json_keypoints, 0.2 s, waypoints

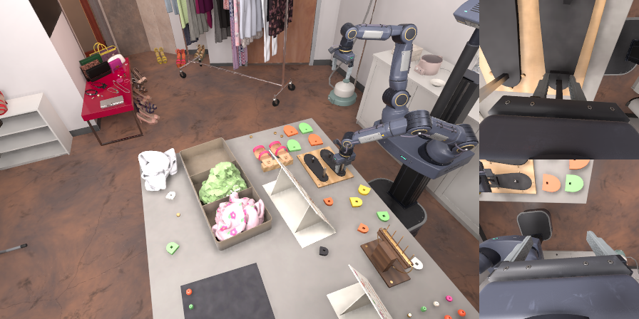R 329 -396 433, 0 0 -100, 0 -100 0, 110. L 502 -59 36, 0 0 -100, -99 11 0, 37. Base. Camera 1391 710 1241, -24 -66 -71, -91 41 -7
{"right": {"points": [328.9, -396.1, 552.6, 328.7, -330.9, 432.7, 328.7, -460.9, 432.5]}, "left": {"points": [501.2, -58.6, 156.2, 473.2, -55.6, 36.1, 530.1, -62.1, 36.3]}, "base": [0.0, 0.0, 0.000]}

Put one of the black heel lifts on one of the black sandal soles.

{"right": {"points": [328.7, -396.0, 552.6, 328.6, -330.9, 432.6, 328.6, -460.9, 432.5]}, "left": {"points": [502.2, -58.4, 154.9, 465.6, -54.9, 35.1, 537.4, -63.0, 34.7]}}
